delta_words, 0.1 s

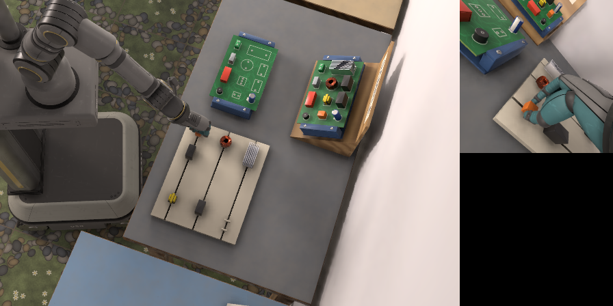R -12 1670 676, 0 100 0, 94 0 -33, 4, tips 13 26 104, 14 50 105, 6 36 60. Base. Camera 1687, 4 94 34, 100 -4 0

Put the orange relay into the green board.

R right 1 up 24 away 1 ccw 1 close 4t501510497i500490497m500500498 B500500500
